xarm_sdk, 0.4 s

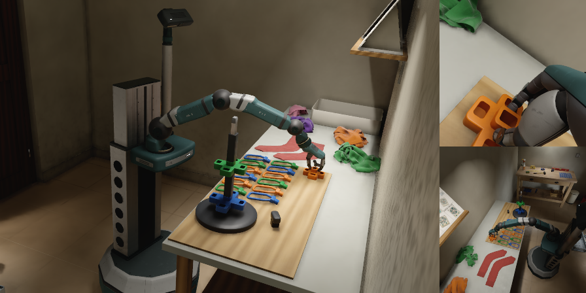R 735 347 898, -4 17 -98, 98 21 0, 15, tips 15 26 125, 16 68 126, 6 44 74. Base. Camera 1333 -1405 1727, -51 77 -39, 82 57 7
arm.set_servo_cartesian([735.2, 346.8, 898.1, 179.9, -10.1, 102.3])
arm.set_gripper_position(132)
arm.move_thumb(15.4, 25.8, 124.6)
arm.move_index(15.8, 67.9, 125.5)
arm.move_middle(5.9, 43.6, 74.2)
base.move(0.0, 0.0, 0.0)

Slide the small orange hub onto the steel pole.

arm.set_servo_cartesian([735.7, 346.4, 898.2, 180.0, -13.4, 98.3])
arm.set_gripper_position(0)
arm.move_thumb(16.0, 38.6, 121.6)
arm.move_index(16.4, 55.4, 122.4)
arm.move_middle(5.9, 43.7, 71.7)
